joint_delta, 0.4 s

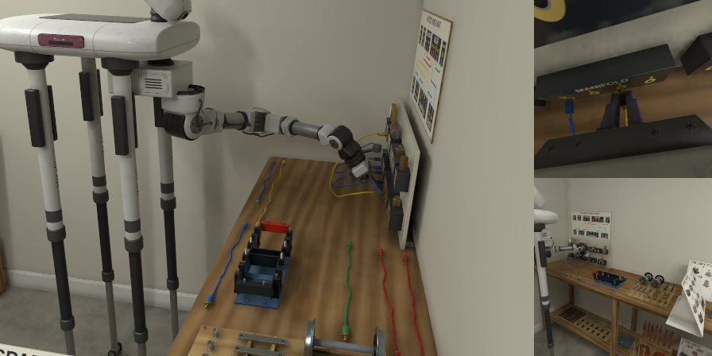R joints -65 80 88 102 125 63 -42, 873 118 68, 64 0 -77, 0 -100 -1, 12. Torso joints 684. Base. Camera 740 -1475 717, -14 92 -37, 98 17 4

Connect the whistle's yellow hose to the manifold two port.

R516499499474502490508488
